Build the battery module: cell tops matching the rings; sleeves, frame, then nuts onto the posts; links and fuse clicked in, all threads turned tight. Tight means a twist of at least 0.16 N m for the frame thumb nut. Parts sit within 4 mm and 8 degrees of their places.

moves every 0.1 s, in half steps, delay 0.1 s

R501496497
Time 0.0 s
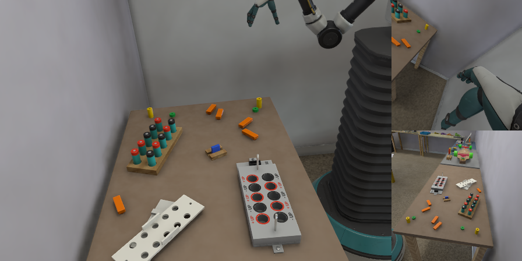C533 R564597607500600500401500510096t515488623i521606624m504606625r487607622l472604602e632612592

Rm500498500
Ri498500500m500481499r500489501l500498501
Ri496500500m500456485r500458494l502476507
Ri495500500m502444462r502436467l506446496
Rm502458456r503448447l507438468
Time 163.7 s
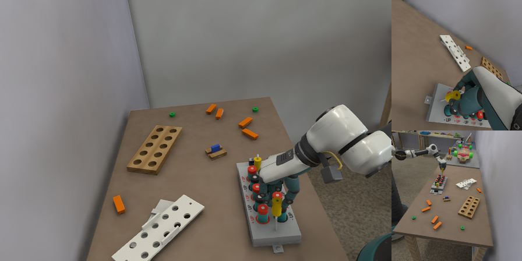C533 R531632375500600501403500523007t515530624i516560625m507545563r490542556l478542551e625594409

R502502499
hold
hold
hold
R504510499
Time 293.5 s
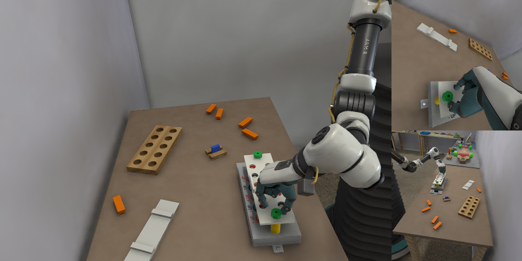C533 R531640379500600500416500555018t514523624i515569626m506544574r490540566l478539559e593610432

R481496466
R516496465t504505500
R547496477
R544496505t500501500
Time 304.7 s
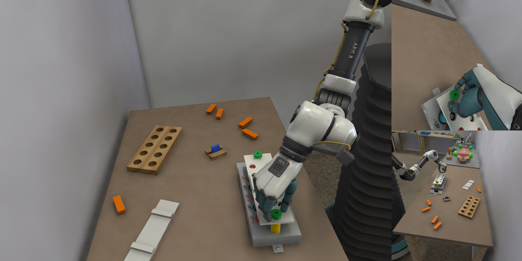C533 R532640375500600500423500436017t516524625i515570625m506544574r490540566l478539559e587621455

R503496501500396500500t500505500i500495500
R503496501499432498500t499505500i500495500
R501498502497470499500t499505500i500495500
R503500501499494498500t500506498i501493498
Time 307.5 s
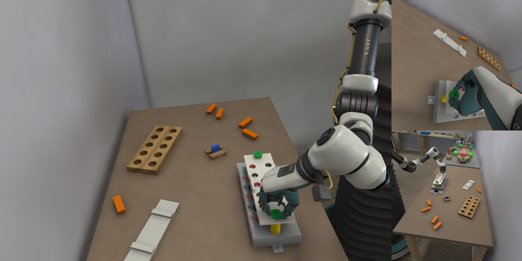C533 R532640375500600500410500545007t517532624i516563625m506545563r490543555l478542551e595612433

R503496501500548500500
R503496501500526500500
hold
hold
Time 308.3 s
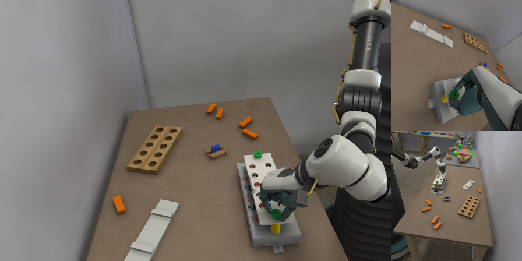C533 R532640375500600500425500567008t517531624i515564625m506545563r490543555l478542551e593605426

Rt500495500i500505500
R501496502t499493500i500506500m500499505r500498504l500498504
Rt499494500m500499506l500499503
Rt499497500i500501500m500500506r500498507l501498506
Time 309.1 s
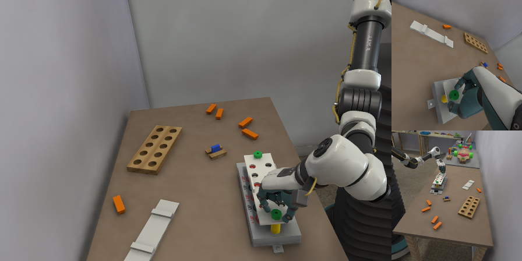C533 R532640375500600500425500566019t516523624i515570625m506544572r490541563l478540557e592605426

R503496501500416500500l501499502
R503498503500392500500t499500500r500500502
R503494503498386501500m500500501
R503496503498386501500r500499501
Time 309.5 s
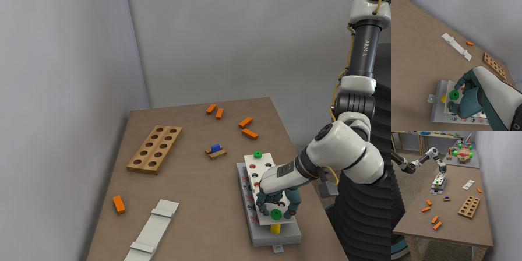C533 R532640375500600500402500517019t515523624i515570625m507544573r490541565l479539559e595614436

R503496501500384500500
R502496499500386500500
R502496499500384500500
R503496501498386501500
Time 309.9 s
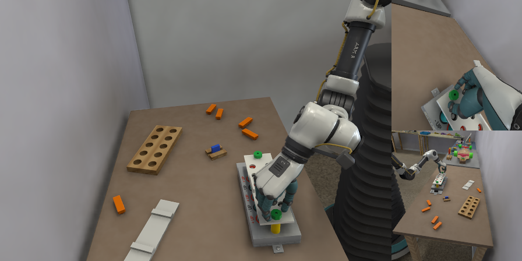C533 R532640375500600500418500443019t515523624i515570625m507544574r490540566l479539559e589620453

R503498501500384500500t500504500i499496500
R503498501499384498500
R503496501499392498500i500496500
R501494502497428499500t500503500i500495500
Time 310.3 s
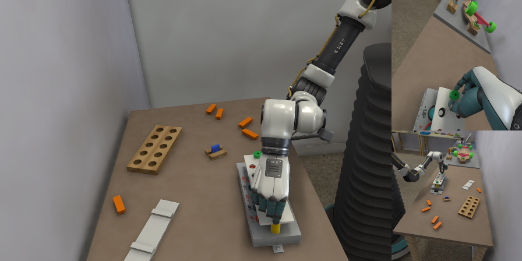C533 R532640375499600500482500402014t515527624i515567625m507544574r490540566l479539559e572616466

R502496499499468498500t500503500i500495500
Ri500495500
R503498501499504498500t500503501i500501500
R501498502499528498500t501512497i502487496m500500499r500500499l500500499
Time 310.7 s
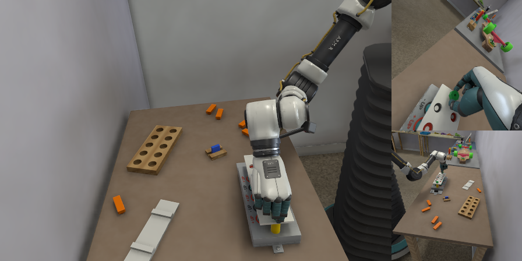C533 R532640375500600500505500400011t515528624i515564626m507544574r490540566l479539559e566611467

R501498502500552500500t503527490i505473489m500500497r500500497l500500498
R503498501500566500500t505536482i508463480l501500497
R503498501500568500500t505535483m500500497r500500497
R503498501500568500500t505535483i508463480m500500497r500500497l501501497
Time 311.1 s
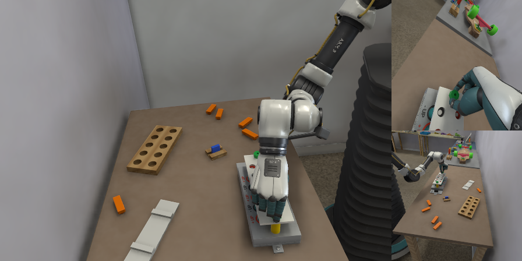C533 R532640375500600499471499404007t515531624i515563625m507544571r490540563l479539557e571615467

R504498501503568501500i508463481m500500497
R504498501503568501500m500500497r500500497l500500498
R503498501502568499500m500500497r500500497l500500498
R503498501500568500500
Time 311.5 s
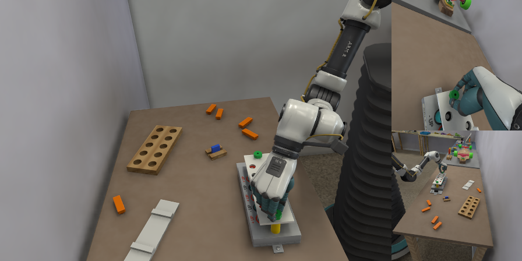C533 R532640375500600500431500427007t515532624i515563625m507544568r491540560l479539554e582620461

R503498501501570502500t505535483m500500497r499501498l500501498
R503498501503568501500
R503498501502564499500m500500497r499501498
R503496501500542500500
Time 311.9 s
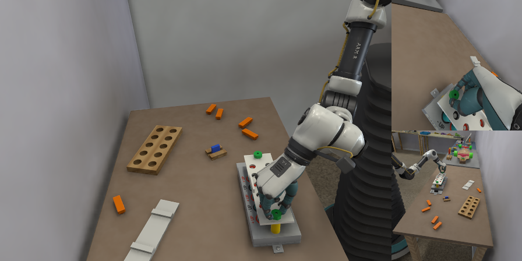C533 R532640375500600500406500466007t515532624i515563625m507544565r490541558l479540552e591620451

R503496501500518500500m500501498r500501499l500501499
hold
hold
R503498501500526500500r500502499
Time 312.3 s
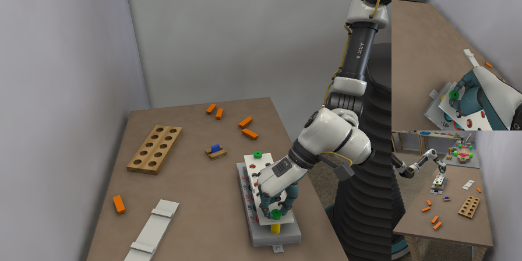C533 R532640375500600500402500479007t515532624i515563625m507545562r490541557l478541551e593619447

R503498501500552500500
R504498501500568500500
R504496501502570499500
R503496501502570499500
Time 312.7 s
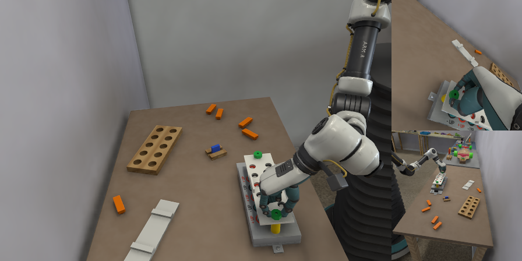C533 R532640375500600499401500512007t516532624i515563625m507545562r490543556l478541551e595617441

R503496501500570500500
R503496501500568500500
R503496501500564500500
R503496501500544500500
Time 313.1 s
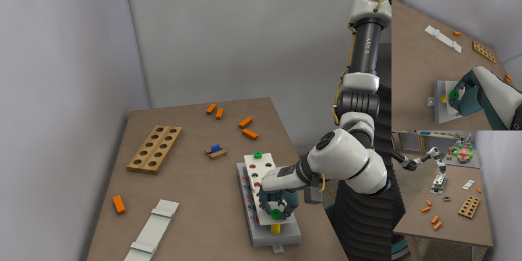C533 R532640375500600500417500556007t516532624i515563625m507545562r490543556l478541551e594609430

hold
hold
hold
Rt502519494i504480493
Rt499500500i500499500
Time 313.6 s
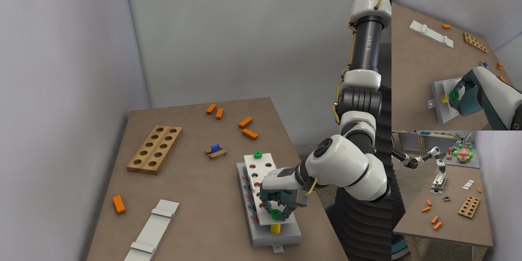C533 R532640375500600500426500567007t516532624i515563625m507545562r490543556l478541551e593605426

Rt500498500i500502500
Rt500496500i499504500
Rt500493500i499506500m500499503r500499502l500499502
Ri500506500m500499506r500497503l501497503
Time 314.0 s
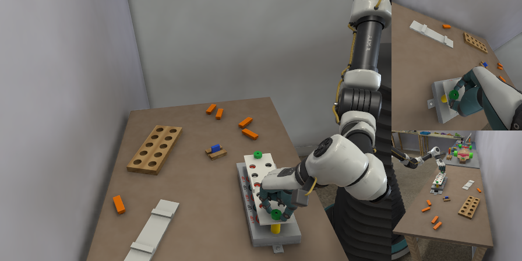C533 R532640375500600500426500567012t515529624i515566626m507545562r490543556l478541551e593605426

Rt500496500i500503500r500498506l500498505
Rt500499500m499500506r500499504l500499503
Ri500499500m499500506l500500502
R503494501r500500502l501500502
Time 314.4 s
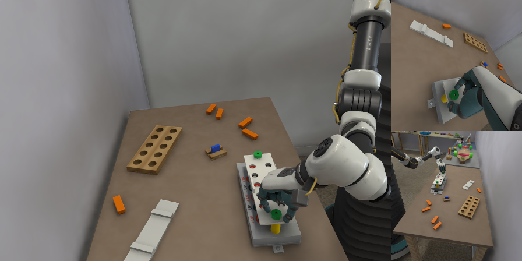C533 R532640375500600500426500567019t515523624i515571626m507544568r490541561l478539556e593605426

R503494501500476500500m500499503
R503496501500436500500m500500502r500500502
R503498501500400500500r500500502l500500502
R501496504500386500500r500500502
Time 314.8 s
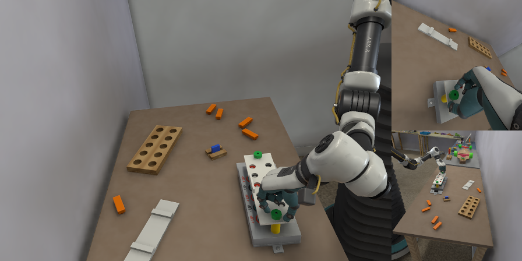C533 R532640375500600500415500553018t515523624i515570626m506543573r490541563l479539557e594609430

R501494504500384500500r500500502
R503496501498384501500r500500502
R502496499498384501500
R503498501500384500500
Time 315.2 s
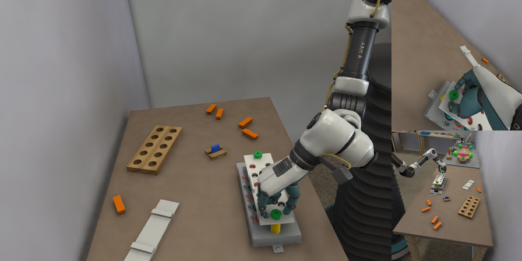C533 R532640375500600500402500478019t515523624i515570626m506544574r490541565l478539559e593619447

R503496501500386500500
R503496501500384500500
R503496501497384499500t500504500i500494500
R503496501499384498500
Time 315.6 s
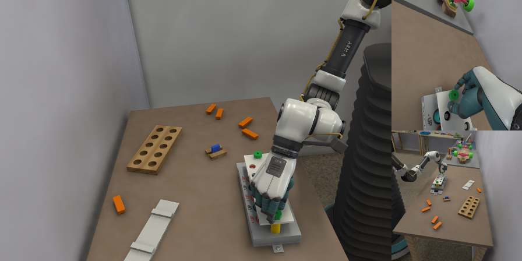C533 R532640375499600501447500415019t515523624i515570626m506544574r490540566l478539559e578619463

R503496501499408498500t500504500i500494499
R502496499499450498500t500504500i500499499
hold
R503498501t500503500
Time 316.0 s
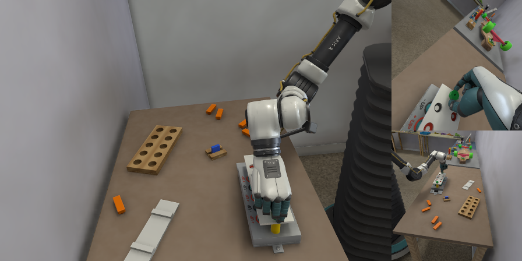C533 R532640375499600500505500400012t515528624i515565625m506544574r490540566l478539559e566611467

R501498502500514500500t500505499i500494499
R501498502500540500500t502520494i503480494m500500497r500500497l501501498
R503498501500560500500t504532486i506468486
R503498501500568500500t504535483i506466483m500500497r500500497l501501497
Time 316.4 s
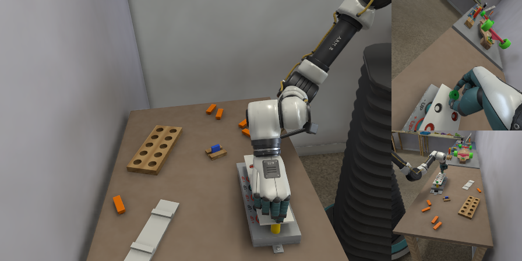C533 R532640375500600500495500400009t515530624i516564625m506544574r490541566l479539559e567612467

R503496501500568500500t505536483i507465482m500500497r500500497
R503496501500568500500m500500497r500500497l500500498
R502496499501570502500m500500497r500500497l500500498
R502498499501570502500m500500497r500500497l500500498
